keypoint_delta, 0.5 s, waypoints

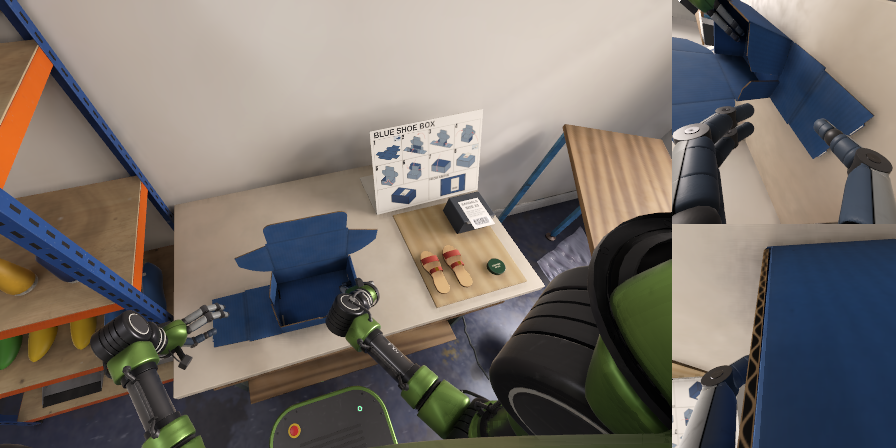R 60 892 374, -15 81 56, -96 1 -28, 4, tips 0 -14 143, 12 8 143, -12 6 146. L -305 816 241, 61 61 50, -47 79 -39, 66, tips 0 42 146, 12 -41 147, -12 -41 147. Base. Head -16 56. Camera 927, 1 83 56, 100 -1 0

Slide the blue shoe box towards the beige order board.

R511502503493500498501499501t500518492i500491496m500483492 L511496503495506496501500500t500501500i500500500m500500500 B499433502
